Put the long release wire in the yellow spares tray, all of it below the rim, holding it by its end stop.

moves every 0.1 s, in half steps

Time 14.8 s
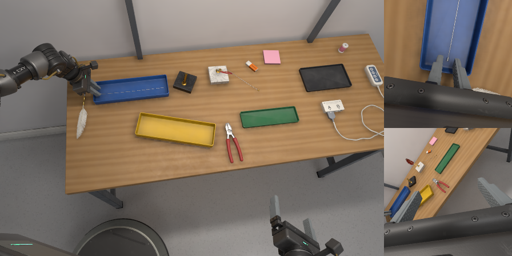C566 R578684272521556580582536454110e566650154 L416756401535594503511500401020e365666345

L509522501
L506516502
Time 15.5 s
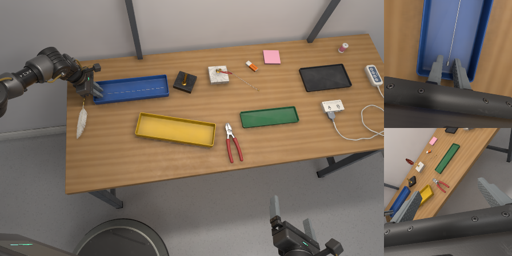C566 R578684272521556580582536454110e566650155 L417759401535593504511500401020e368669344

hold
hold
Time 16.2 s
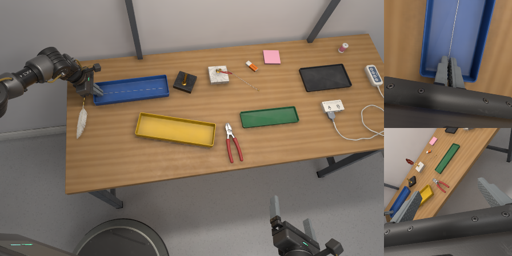C566 R578684272521556580582536454110e566650154 L417759401535594504511500401005e368669344

L500468500
L500442500504500501500
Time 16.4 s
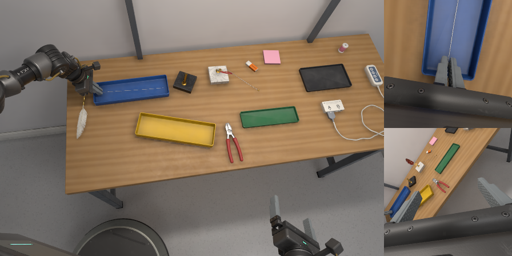C566 R578684272521556580582536454110e566650154 L417755401535594504511500401005e367667345

L500422500507500500500
L499402502507500500500
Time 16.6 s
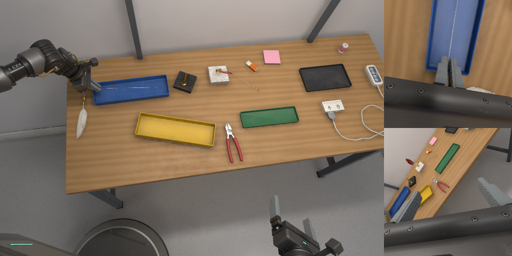C566 R578684272521556580582536454110e566650155 L417747402535593507511503401005e363662345

L499388502509502501500
L503386500509502501500
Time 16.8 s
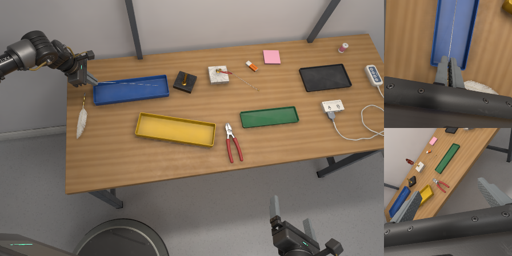C566 R578684272521556580582536454110e566650154 L417738402535593509511506401005e360654345

L512388494509502501500
L532400479509504501500
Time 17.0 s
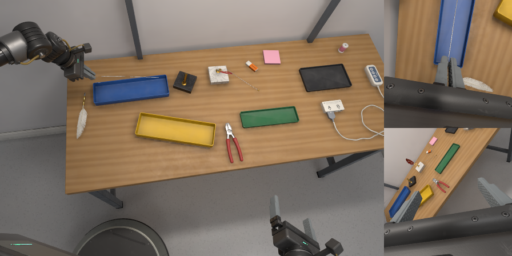C566 R578684272521556580582536454110e566650154 L419724401534593513510510401005e357646344

L555420460507510500500
L576450444504514501500
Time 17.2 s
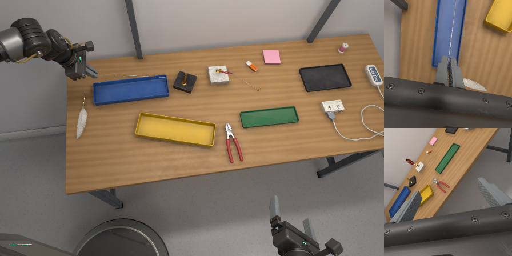C566 R578684272521556580582536454110e566650155 L425716396535593514506513401005e357641343

L588478435502514501500
L595494432502516501500e547488499
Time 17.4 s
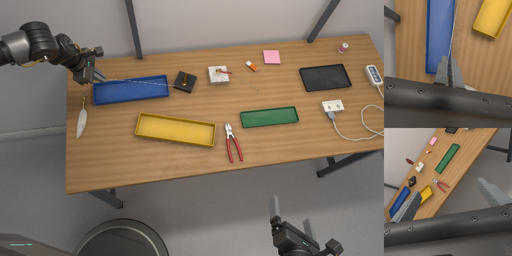C566 R578684272521556580582536454110e566650154 L435714389535593513501514401005e361639343

L595500432500516500500e553488498
L593502431500516500500
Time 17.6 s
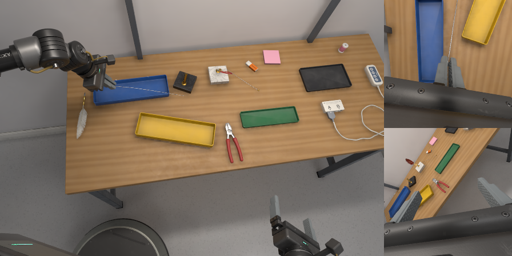C566 R578684272521556580582536454110e566650155 L444715382535593511495514401005e366637342

L594502429500516500500
L590508432498516499500
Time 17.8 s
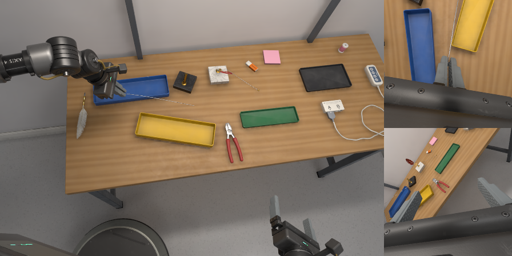C566 R578684272521556580582536454110e566650155 L454715375536593509489514402005e373637342

L587516436497514500500
L570536446494512501500
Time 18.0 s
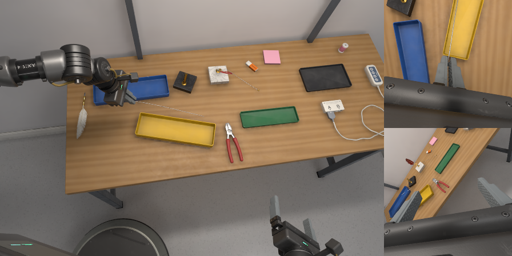C566 R578684272521556580582536454110e566650155 L463717368536593506484513402005e380638341

L551552460490508500500
L526554477490504500500
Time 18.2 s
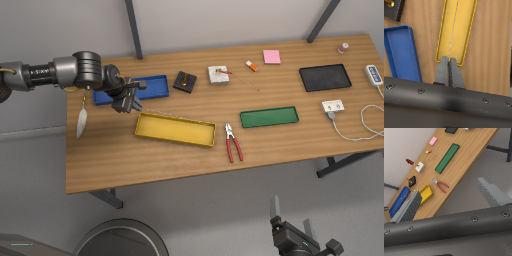C566 R578684272521556580581536454110e566650155 L467723365536593502482509402005e385641341

L509546491493502500500
L498526499496500499500
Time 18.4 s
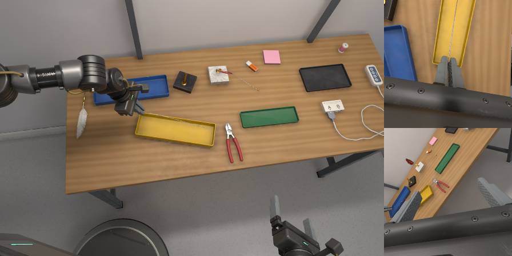C566 R578684272521556580582536454110e566650155 L468726364535594500482507402005e387645341

hold
hold
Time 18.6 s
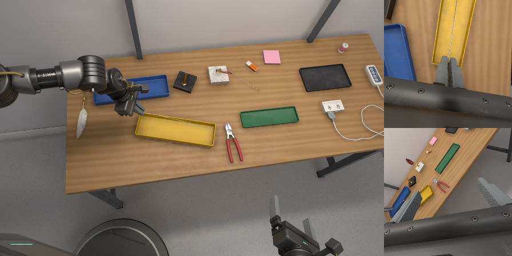C566 R578684272521556580582536454110e566650155 L467728364536593499482506402005e387646342

hold
hold
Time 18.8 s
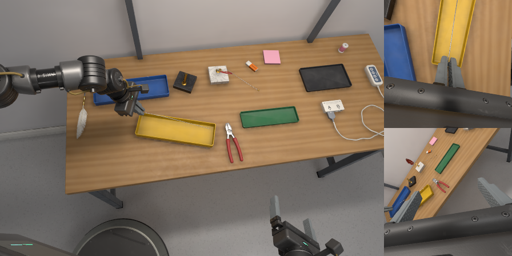C566 R578684272521556580582536454110e566650155 L467728364536593499482506402005e387646342

hold
hold
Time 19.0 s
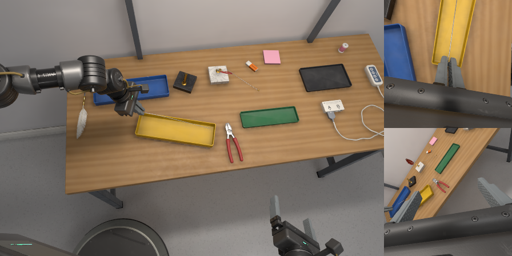C566 R578684272521556580582536454110e566650154 L467728364536593499482506402005e387646342

hold
hold
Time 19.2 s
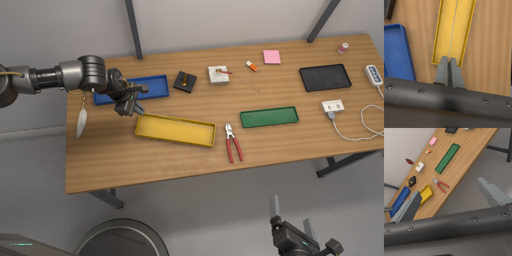C566 R578684272521556580582536454110e566650154 L467728364536593499482506402005e387646342

hold
hold
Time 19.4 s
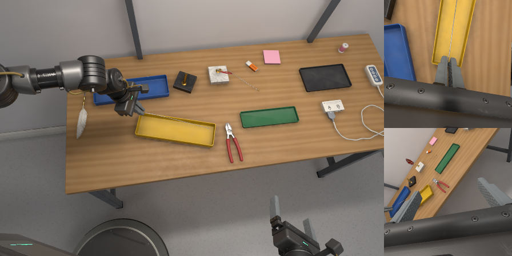C566 R578684272521556580582536454110e566650154 L467728364536593499482506402005e387646342

hold
hold
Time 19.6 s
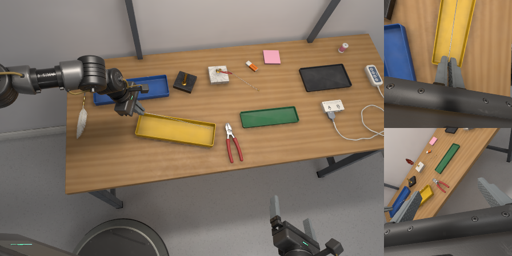C566 R578684272521556580582536454110e566650154 L467728364536593499482506402005e387646342

hold
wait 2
L501516498
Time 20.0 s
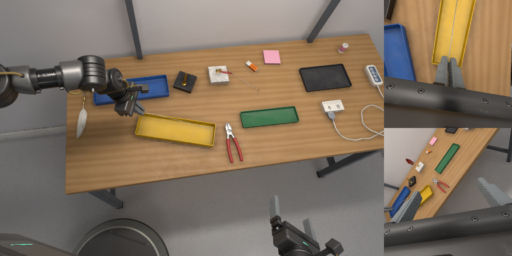C566 R578684272521556580582536454110e566650154 L467728364536593499482506402005e387646342

L502534497
L502554497
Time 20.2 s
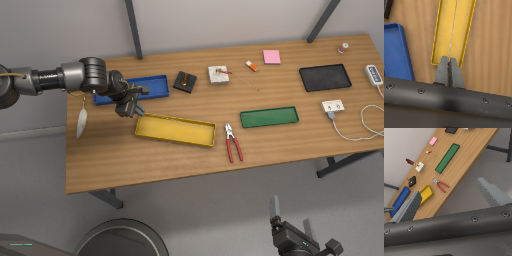C566 R578684272521556580582536454110e566650154 L468731364535593499482506402005e388648342

L501564498
L500572500
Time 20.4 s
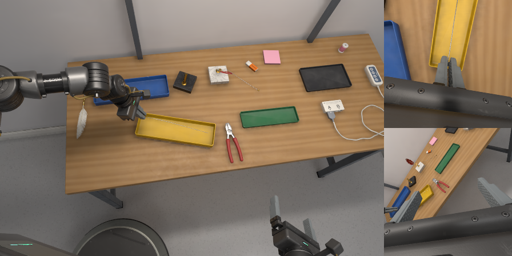C566 R578684272521556580582536454110e566650154 L468737364535593499482506402005e388652342

L498572499
L500570500
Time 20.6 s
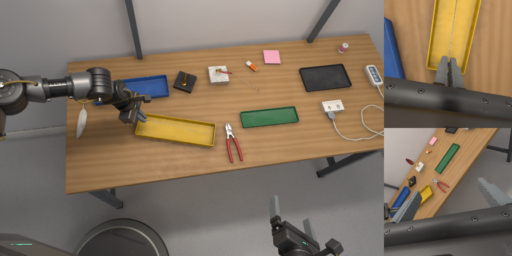C566 R578684272521556580582536454110e566650155 L468745364535593499482506402005e389657342

L500566500
L500552500
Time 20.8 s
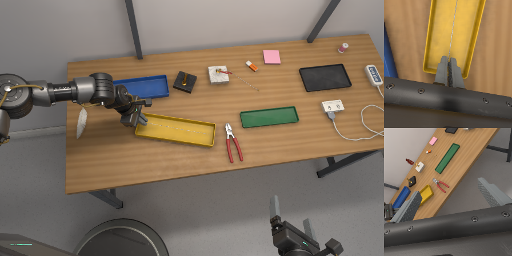C566 R578684272521556580582536454110e566650155 L468752364536593499482506402005e390662342

L498538499
L499526502
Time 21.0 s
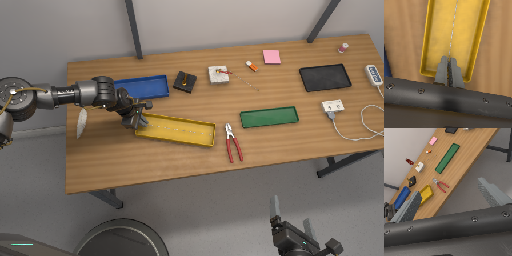C566 R578684272521556580582536454110e566650155 L468756364536593499482506402005e391665341

L498522499
L500512500
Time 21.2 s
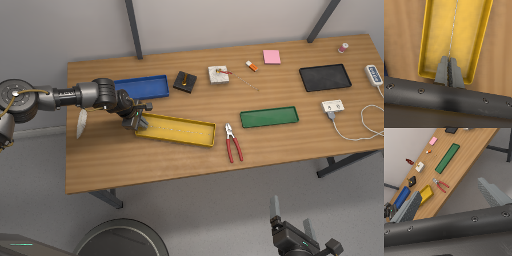C566 R578684272521556580582536454110e566650155 L468758364536593499482506402005e391667341

hold
hold
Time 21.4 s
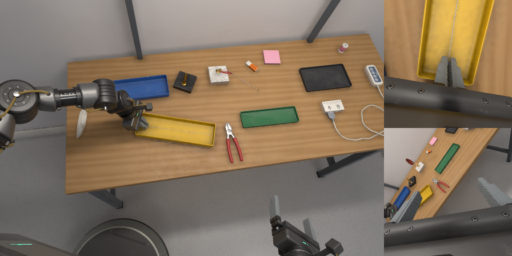C566 R578684272521556580582536454110e566650155 L468759364536593499482506402005e391667341

hold
L500498500500500500515
hold
L500500500
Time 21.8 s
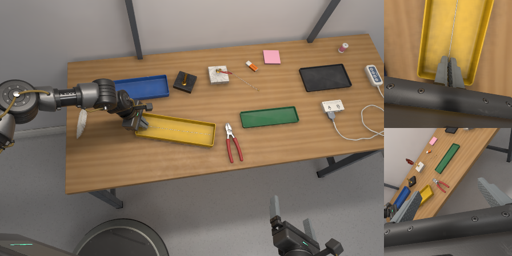C566 R578684272521556580582536454110e566650155 L468759364536593499482506402009e392667341

hold
hold
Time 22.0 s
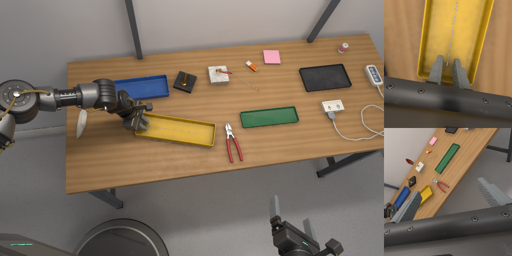C566 R578684272521556580582536454110e566650155 L468759364536593499482506402020e392667341

hold
L498494499
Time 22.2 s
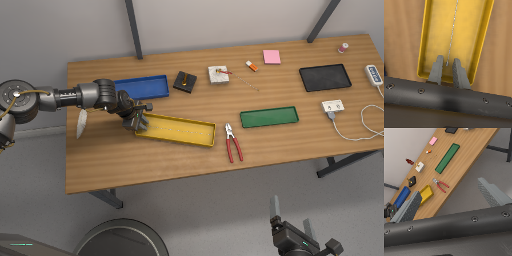C566 R578684272521556580582536454110e566650155 L468759364536593499482506402020e392667341

L496482499
L493466500
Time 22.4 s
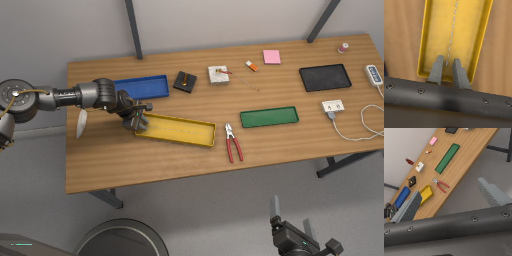C566 R578684272521556580582536454110e566650155 L468758364536593499482506402020e391666341

L490450500
L487434501500500500540
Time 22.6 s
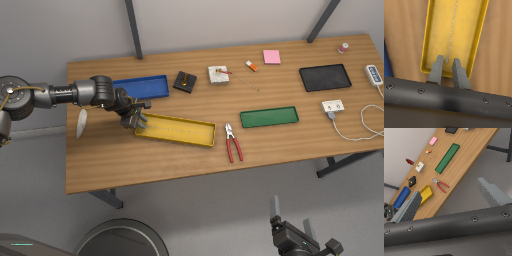C566 R578684272521556580582536454110e566650155 L467754364536593499482506402020e389663342

L484416501500500500540
L483408500499500502540
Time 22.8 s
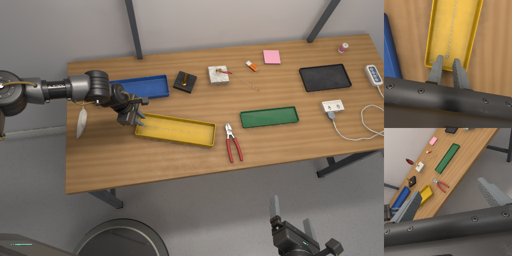C566 R578684272521556580582536454110e566650154 L465745364536593500482507402027e386657343

L483408500499500502540
L486422500500500500539
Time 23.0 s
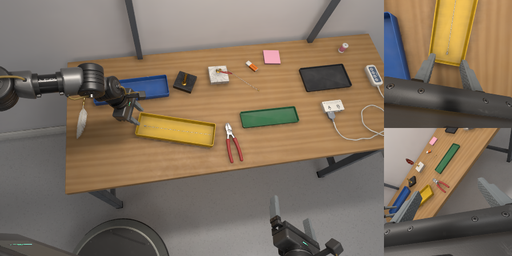C566 R578684272521556580582536454110e566650154 L463735364535594500482506402055e383650343

L490444500
L493470500
